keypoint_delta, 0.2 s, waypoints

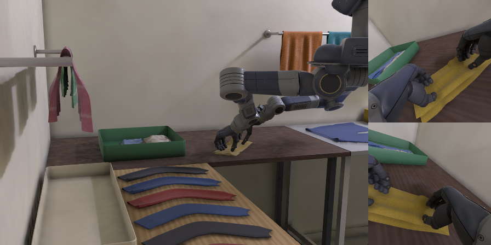R 261 448 1870, -29 94 -15, -80 -16 58, 24, tips 15 27 124, 21 66 126, 4 67 125, -12 67 122, -28 68 110. L 195 448 1742, 7 94 32, 76 16 -63, 24, tips 15 -27 124, 21 -66 125, 4 -66 126, -12 -67 122, -27 -69 110. Base. Camera 468, 0 19 98, 100 0 0

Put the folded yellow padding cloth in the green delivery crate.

R502501481497502501495500513t500498500i500499499m500500500r500499500l500499500 L484501492508500493506498505t499501500m500501499r500500500l500501500 B500500500
